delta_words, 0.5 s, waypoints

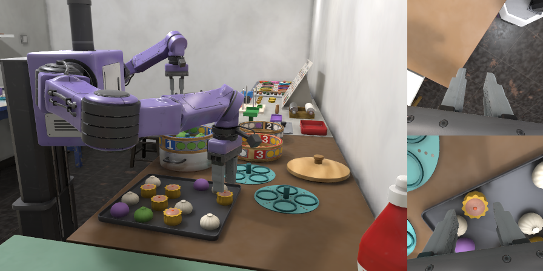R 56 352 810, 0 100 0, -53 0 -85, 54. L -113 210 1434, 0 100 1, -99 0 -16, 29. Base. Camera 1303, 0 27 96, 100 0 0

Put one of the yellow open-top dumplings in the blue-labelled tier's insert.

R down 41 near 1 ccw 1 L right 0 B500500500
